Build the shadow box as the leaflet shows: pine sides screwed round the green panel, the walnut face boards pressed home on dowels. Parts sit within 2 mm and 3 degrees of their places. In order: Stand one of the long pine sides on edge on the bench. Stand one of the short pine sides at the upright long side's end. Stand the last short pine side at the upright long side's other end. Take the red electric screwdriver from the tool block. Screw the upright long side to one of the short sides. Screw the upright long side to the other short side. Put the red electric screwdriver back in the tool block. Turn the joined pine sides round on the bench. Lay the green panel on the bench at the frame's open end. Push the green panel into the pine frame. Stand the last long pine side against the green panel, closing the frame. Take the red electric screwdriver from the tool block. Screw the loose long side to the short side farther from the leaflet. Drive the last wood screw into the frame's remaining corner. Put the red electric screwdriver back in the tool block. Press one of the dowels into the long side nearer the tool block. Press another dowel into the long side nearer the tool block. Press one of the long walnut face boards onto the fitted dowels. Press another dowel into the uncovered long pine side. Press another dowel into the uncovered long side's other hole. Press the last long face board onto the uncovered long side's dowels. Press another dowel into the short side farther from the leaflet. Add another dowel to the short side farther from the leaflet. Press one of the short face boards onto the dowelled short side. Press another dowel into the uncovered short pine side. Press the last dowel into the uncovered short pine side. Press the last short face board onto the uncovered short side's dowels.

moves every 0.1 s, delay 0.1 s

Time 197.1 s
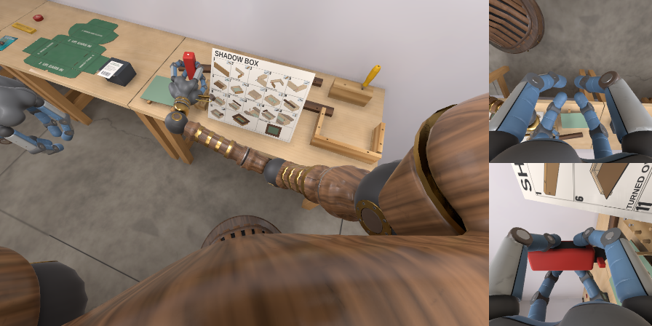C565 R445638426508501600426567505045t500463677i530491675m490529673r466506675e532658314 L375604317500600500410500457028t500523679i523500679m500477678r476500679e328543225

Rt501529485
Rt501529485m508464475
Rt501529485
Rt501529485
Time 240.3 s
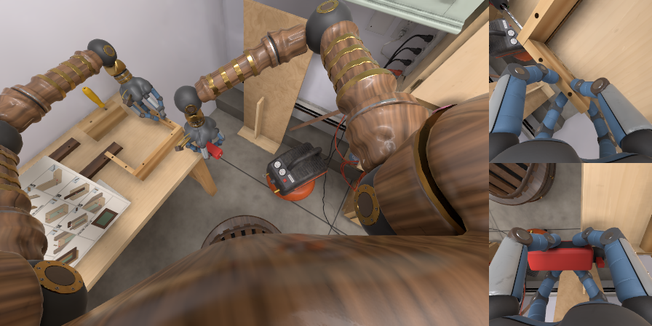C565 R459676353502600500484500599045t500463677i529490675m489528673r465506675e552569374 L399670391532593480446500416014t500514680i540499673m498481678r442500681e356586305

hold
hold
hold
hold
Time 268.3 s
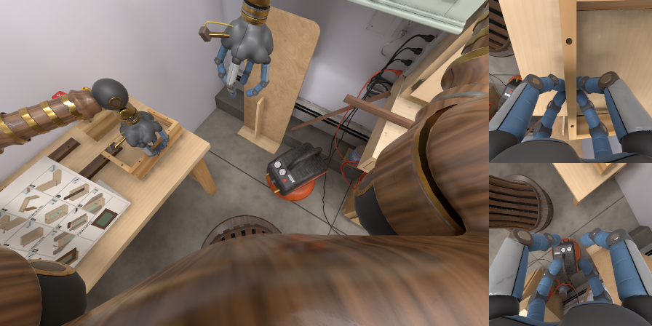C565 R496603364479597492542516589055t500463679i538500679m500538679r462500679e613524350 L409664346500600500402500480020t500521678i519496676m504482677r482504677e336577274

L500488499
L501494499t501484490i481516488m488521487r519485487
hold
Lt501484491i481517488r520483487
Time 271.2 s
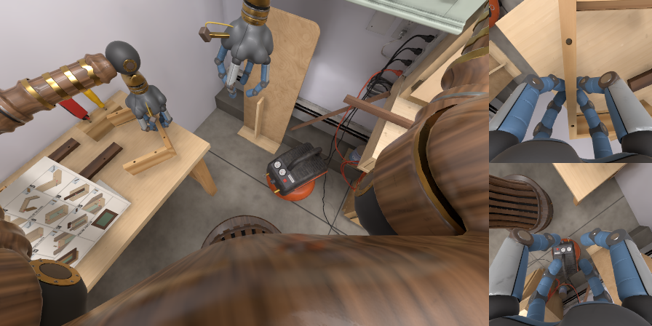C565 R496603364479597492542516589055t500463679i538500679m500538679r462500679e612524350 L411655369493600496477494403020t500521677i519496676m503482677r481504677e347579294

L493497508500483501500t502482489e504502505
L492498507500482501500t502482489e503502504
L490498507500482500500t502482489e502503502
L490498506500483500500t502482489e502503502
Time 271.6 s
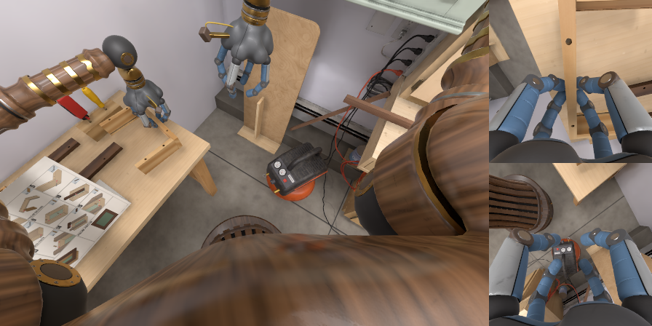C565 R496604364479597492542516589055t500463679i538500679m500538679r462500679e612524350 L408655372494600494501494400020t500521678i519496676m503482677r481504677e348580294

L490498506500483501500t502482489r520483487e502502502
L490498506500482501500t502482489e502503502
L489498505500482501500t502482489e502503502
L489498504500482500500t502482489e500503499
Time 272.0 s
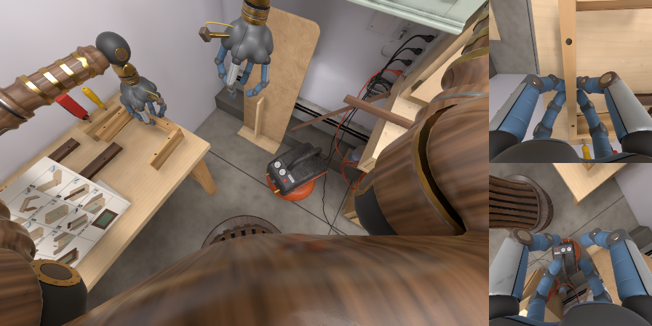C565 R496604364479597492542516589055t500463679i538500679m500538679r462500679e613524350 L403655376496600493528494404020t500521678i519496676m503482677r481504677e348581294

L489498503500482500500t502482489e500502499
L488499501499482501500t502482489e500503499
L488499500499483501500t502482488e499503497
L488499499500483500500t502482488e498503496
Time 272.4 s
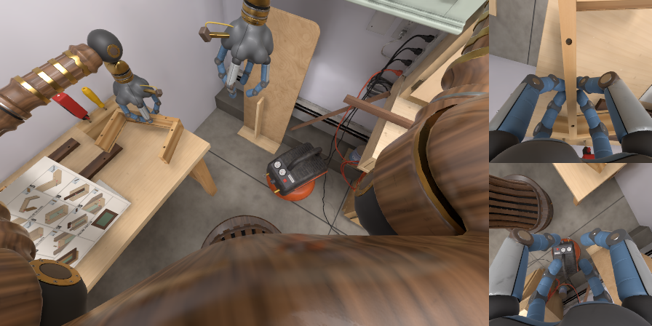C565 R496603364479597492542516589055t500463679i538500679m500538679r462500679e613524350 L397655377498600491557494418020t500521678i519496676m503482677r481504677e347583292

L487499498500482500500t502482489e497503494
L487499497500482500500t502482489e498504495
L487498497499482500500t502482489e498504495
L488499497499482500500t502482489e498504495
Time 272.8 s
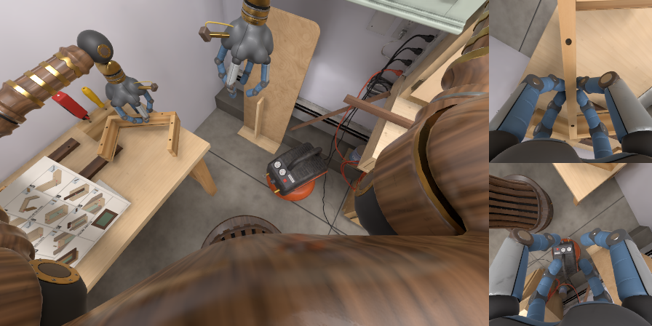C565 R496604364479597492542516589055t500463679i538500679m500538679r462500679e613524350 L392656377501600492577494436020t500521677i519496676m503482677r481504677e345585288

L489500496499483500500t502482489e498504495
L489501494500483500500t502482489e497504493
L489501493500482500500t502482489
L490502492499482500500t502482489
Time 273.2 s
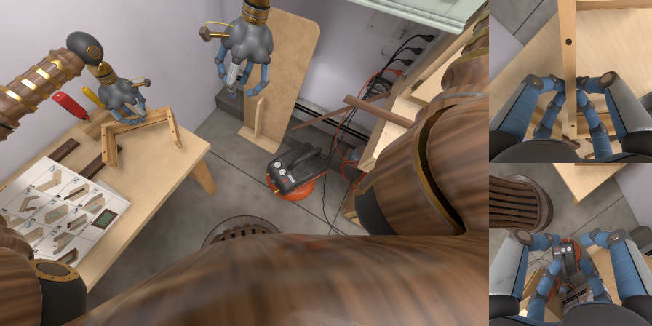C565 R496603364479597492542516589055t500463679i538500679m500538679r462500679e613524350 L387657376503600492590494456020t500521677i519496676m503482677r481504677e343586285

L490502490499482500500t502482489
L490503489500482500500t502482489
L491503489500483500500t502482489e496506488
L491503490499483500500t502482489e496505488
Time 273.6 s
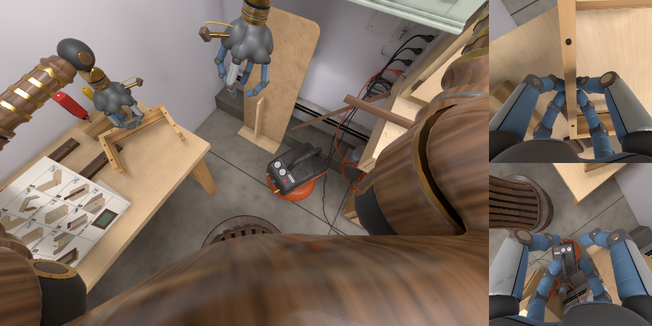C565 R496604364479597492542516589055t500463679i538500679m500538679r462500679e613524350 L382659371505600493599494487020t500521677i519496676m503482677r481504677e340590277

L491504490499483500500t502482489e497507489
L492511490499484500500t502482489e499511489
L493516492500486500500t502482489e500513490
L496516495500492500500t502482489e502511496
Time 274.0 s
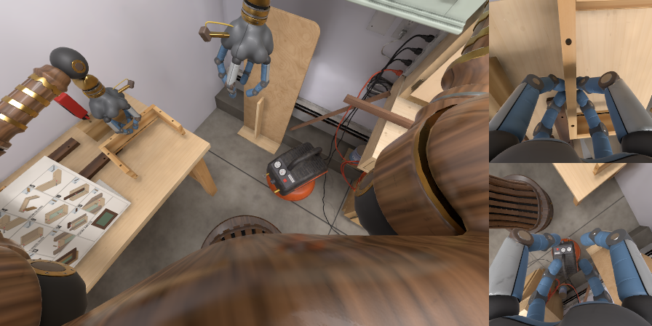C565 R496604364479597492542516589055t500463679i538500679m500538679r462500679e613524350 L378662368506600494599494509020t500521677i519496676m503482677r481504677e339593273

L499512497t502482489e502506500
L501506499t502482489
L501500499t502482489
L501497499500499499500t502482489
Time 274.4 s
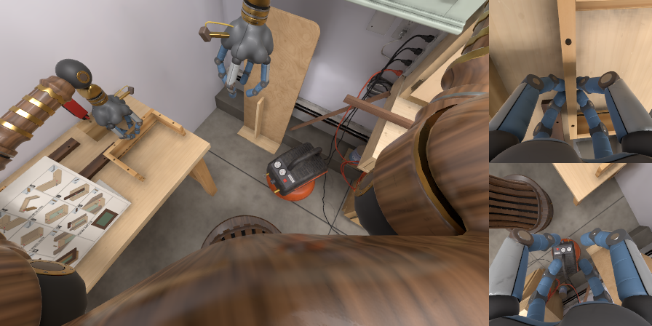C565 R496603364479597492542516589055t500463679i538500679m500538679r462500679e613524350 L377668367506600495599494516020t500521677i519496676m503482677r481504677e340596271

Lt502482489
Lt502482489
Lt502482489
Lt502482489
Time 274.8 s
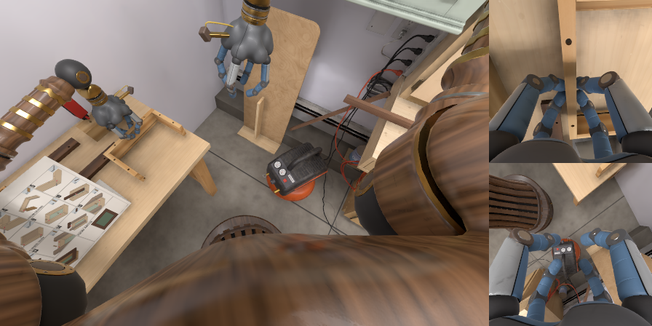C565 R496603364479597492542516589055t500463679i538500679m500538679r462500679e613524350 L377668367507600495598494517020t500521677i519496676m503482677r481504677e340596271

L501500499t502482489
L501502499500501500500t502482489
L501503499t502482489
L501503499499501500500t502482489
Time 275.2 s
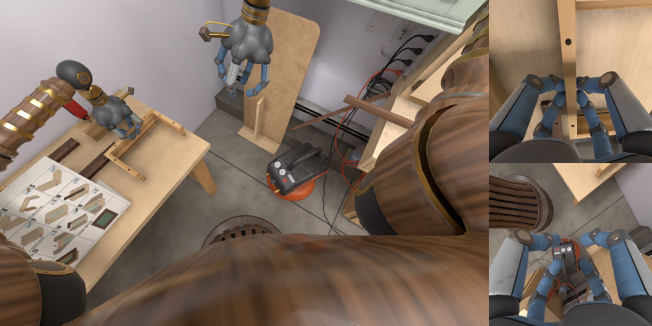C565 R496603364479597492542516589055t500463679i538500679m500538679r462500679e613524350 L377669367507600495598494517020t500521677i519496676m503482677r481504677e340597271

L501503499t502482489
L501503499t502482489
L501501499500500500500t502482489
L500500499t502482489
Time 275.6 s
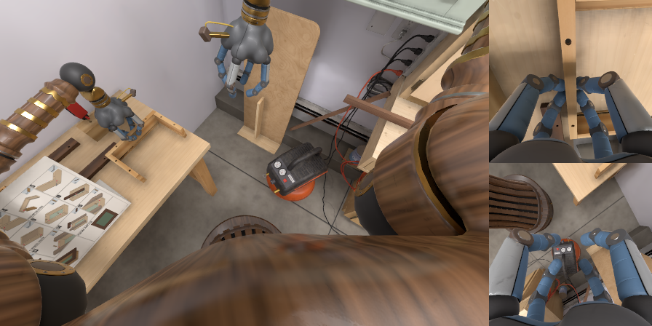C565 R496603364479597492542516589055t500463679i538500679m500538679r462500679e613524350 L377672367506600494599495516020t500521677i519496676m503482677r481504677e340598271

Lt502482489
Lt502482489
Lt502482489
Lt502482489
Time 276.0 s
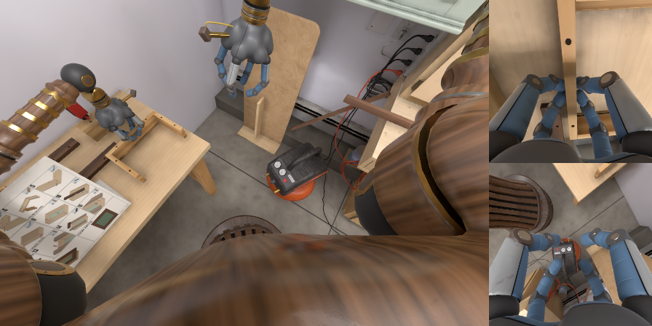C565 R496603364479597492542516589055t500463679i538500679m500538679r462500679e613524350 L377672367506600494599495516020t500521677i519496676m503482677r481504677e340598271

L501500500500500500500t502486492i485508492m493517491r517491490
Lt501495498i495504498m496506498r506496498
Lt500501500i501500500m500499500r499500500
L500500499t500501500r499499500
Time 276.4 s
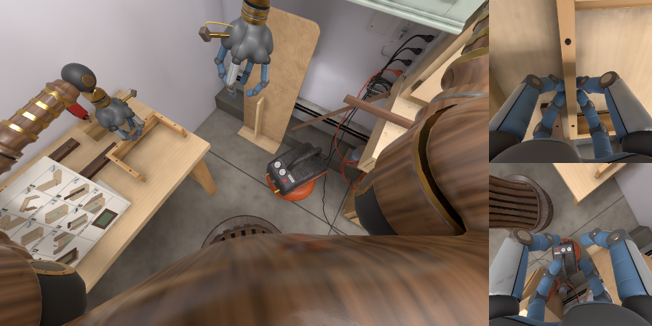C565 R496603364479597492542516589055t500463679i538500679m500538679r462500679e612524350 L377672367506600494599495516022t500523678i520495677m504481678r481506678e340598271

Lt500501500i502501500m499498500r498499500
Lt500502499i502501500m499497500r497498500
Lt500506499i507502500m498492500r492497500
Lt500510500i512504502m497487501r488496501
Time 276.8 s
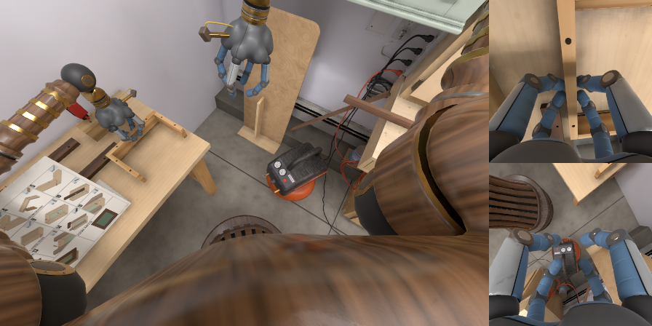C565 R496604364479597492542516589055t500463679i538500679m500538679r462500679e613524350 L377672367506600494599495516027t500525678i522496676m503479677r478505677e340598271

Lm498490501r488495501
L501499499t500503501i506502502m498494501r494497501
L501498499i502501501
L501493499t500499501
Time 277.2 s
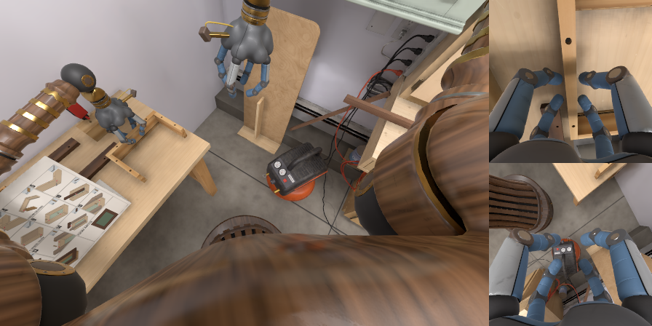C565 R496603364479597492542516589055t500463679i538500679m500538679r462500679e613524350 L377672367506600494599495516047t500533678i532499678m500468678r466500678e340598271

L500486500r501500500
L499476501e497487504
L499466501e496481506
L498458501e496479506
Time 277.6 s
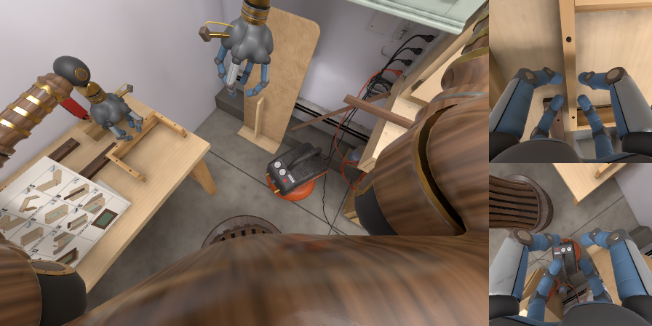C565 R496603364479597492542516589055t500463679i538500679m500538679r462500679e613524350 L376662367506600495599495516046t500533679i533500679m500467678r467500678e339593272

L499458501e497480507
L500474501
L500491500
hold
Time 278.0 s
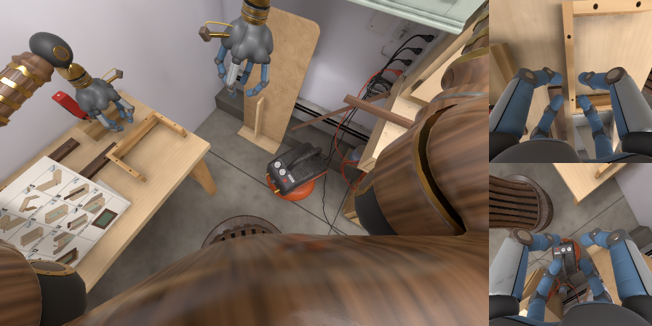C565 R496603364479597492542516589055t500463679i538500679m500538679r462500679e612524350 L376650368506600495599495516046t500533679i533500679m500467678r467500678e337587273

hold
L501486499t500502500i502500500m500498500r498500500
L502470499
L505457498501502500500e497478504
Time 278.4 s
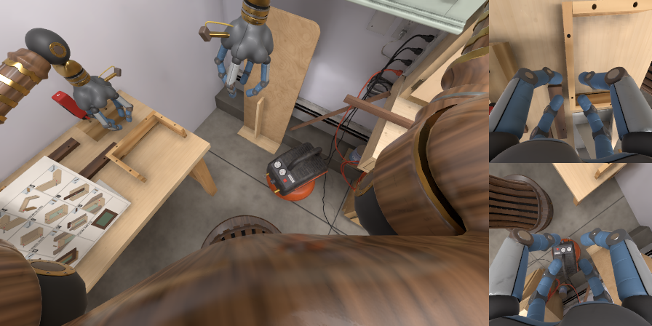C565 R496603364479597492542516589055t500463679i538500679m500538679r462500679e613524350 L376644368506600495599495516049t500534679i534500679m500466678r466500678e337584273

L509451495502504499500e496473503
L516450493503507497500e494464499
L523454489504510495500e495467498
L530462486505513494500e496485494
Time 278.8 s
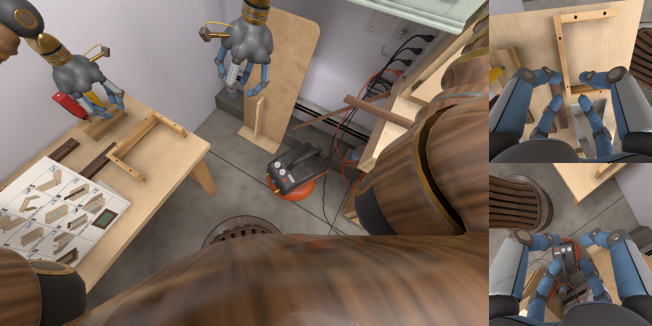C565 R496604364479597492542516589055t500463679i538500679m500538679r462500679e613524350 L381626366508600498599492507050t500535679i535500679m500466678r465500679e335574273

L534470484506515493500e498498495
L536477484506516493500
L536482484506516493500
L537483483506516492500
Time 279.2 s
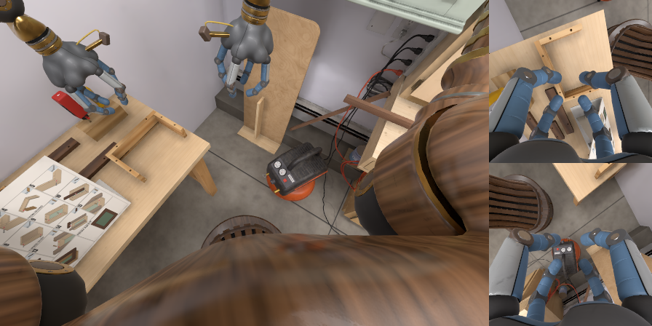C565 R496603364479597492542516589055t500463679i538500679m500538679r462500679e613524350 L398612359519598505596482480050t500535679i535500679m500465678r465500679e333571269

L537483483506516492500
L536483484506516493500
L535483485506516493500e502509503
L531486487506513493500e502507502
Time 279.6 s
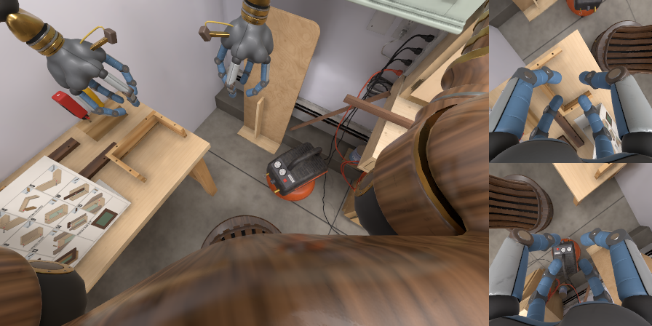C565 R496603364479597492542516589055t500463679i538500679m500538679r462500679e613524350 L412606353529595508588477459050t500535679i535500679m500465678r465500679e333574268

L524489489504510495500e502508503
L513494493502506497500
hold
hold
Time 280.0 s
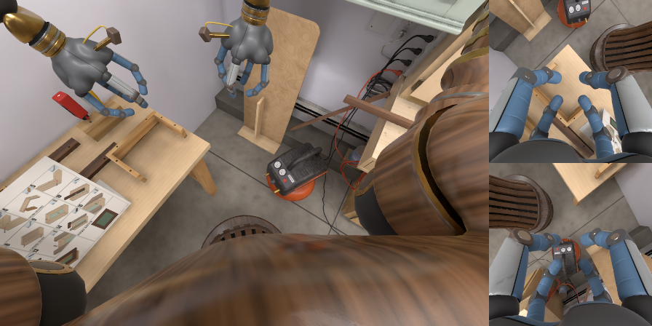C565 R495604365479597492542516589055t500463679i538500679m500538679r462500679e612524351 L420602349536593509580474446050t500535679i535500679m500465678r465500679e334577269

hold
hold
B498503503
B495509507
